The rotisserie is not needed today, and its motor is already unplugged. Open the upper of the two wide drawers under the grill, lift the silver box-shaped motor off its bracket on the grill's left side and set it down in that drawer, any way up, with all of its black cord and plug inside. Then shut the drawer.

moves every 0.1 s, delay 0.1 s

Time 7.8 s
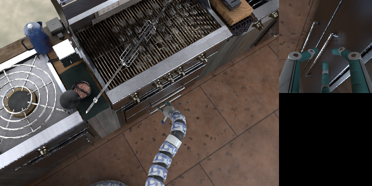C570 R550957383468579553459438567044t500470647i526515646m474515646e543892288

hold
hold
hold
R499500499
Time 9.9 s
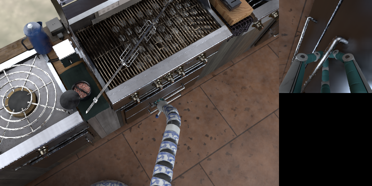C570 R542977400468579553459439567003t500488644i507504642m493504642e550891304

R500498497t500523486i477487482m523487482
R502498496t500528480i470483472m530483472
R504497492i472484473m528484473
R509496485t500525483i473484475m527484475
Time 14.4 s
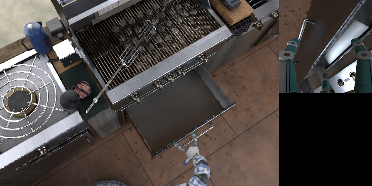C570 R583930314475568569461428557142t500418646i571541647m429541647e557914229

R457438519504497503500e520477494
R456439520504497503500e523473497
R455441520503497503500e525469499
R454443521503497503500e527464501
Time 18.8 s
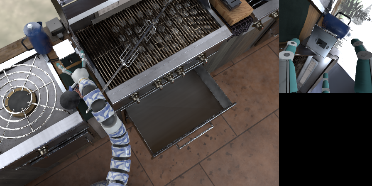C570 R414809404451533581483406528142t500418646i571541647m429541647e474837314

hold
hold
hold
R500500499
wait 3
R498502502
R495505506
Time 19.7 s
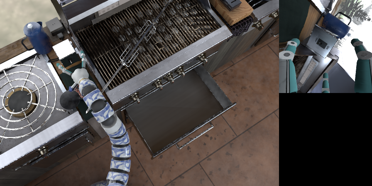C570 R414809404451533581483406528142t500418646i571541647m429541647e474837314

R489511512
R485514518
R482516521
R483516522
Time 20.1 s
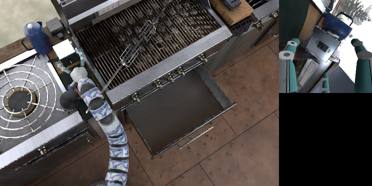C570 R410814409451533581483406528142t500418646i571541647m429541647e469839315

R485513521
R487510519501500500500
R489507518
R489507516
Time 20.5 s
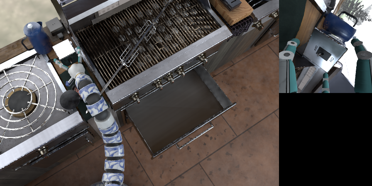C570 R406818416451533581483406528142t500418646i571541647m429541647e463840317

R490505512
R493504508
R496503505
hold
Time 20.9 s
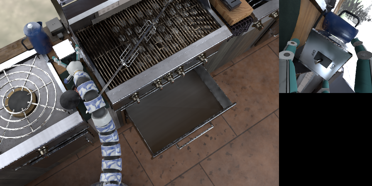C570 R403819420451533581483405528142t500418646i571541647m429541647e459840318

hold
R500499499t500506500i495497500m505497500
Rt500513500i489494500m510494500
Rt500513500m510494500
Rt500510500i490495499m509495499
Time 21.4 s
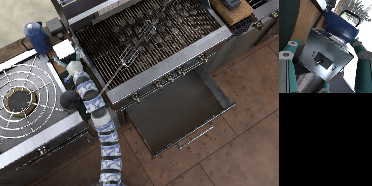C570 R403819420451533581483405528131t500427647i563537647m436537647e459840318

Rt500506500i490494500m509495500
Rt500493500i491494500m509494500
Rt500501502i492495502m507496502
Rt500519503i474486500m525486500
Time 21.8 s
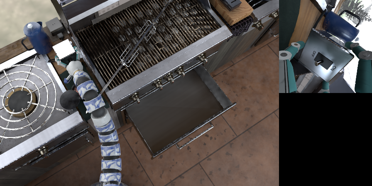C570 R403819420451532581483405528118t500428647i557532646m444532647e459840318

Rt500536501i456476493m543476493
Rt500538499i451473489m548473490
Ri451475489m548476490
Ri451478488m548479489
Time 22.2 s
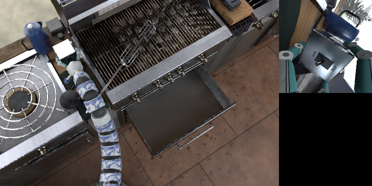C570 R403820420451533581483405528109t500434648i555527647m446527648e459840317

Rm548480489
Ri450479488
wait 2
R500496500504500501500i450480488m549481489
R500495499507500501500
R500493499
R500491499
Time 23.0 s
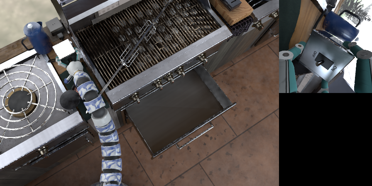C570 R403820420451530582483405525109t500434648i555528647m446527648e460842317

R500487500t500533499i449480488m550482489
R500482500504500501500
R500476500
R500473499t500536499i453478489m547479490
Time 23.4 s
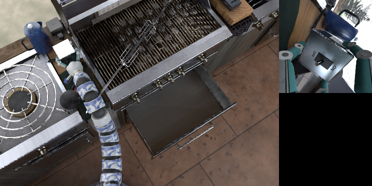C570 R403818420451530582483405525110t500432648i554526647m445525648e459840317

R500471499
R501469499
R501468498
R501468498i453481489m547482490e496481499
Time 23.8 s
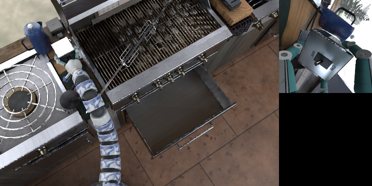C570 R403811420451530582483405524110t500430647i554524648m445523648e458835318

R500470498
R500472498
R500473498
R500473498
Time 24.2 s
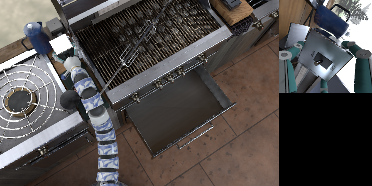C570 R403804420451529582483404524110t500431647i554524648m445523648e456829318

R500469498
R498463497503500501500
R495455494504498502500
R491448492505497503500
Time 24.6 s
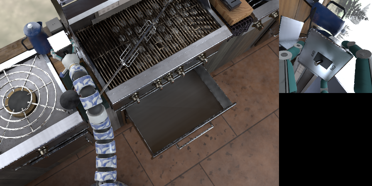C570 R403794420451528582483404523110t500431647i554524648m445523648e453821319

R487441489506496505500
R483435486507495506500
R481431484508494507500
R480431484508493507500e488464499
